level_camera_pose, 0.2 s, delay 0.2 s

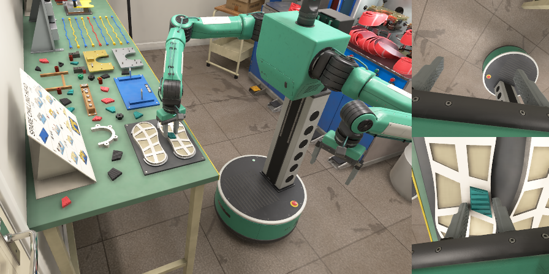R -74 804 991, 0 100 0, -81 0 -59, 37. L 457 647 669, 0 100 0, -73 0 69, 110. Base. Camera 1700, 6 63 77, 100 -9 0
R482701498500600500419500441037 L614662417500600500427500569110 B500500500

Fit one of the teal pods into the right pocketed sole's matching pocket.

R481698498499600500419499441044
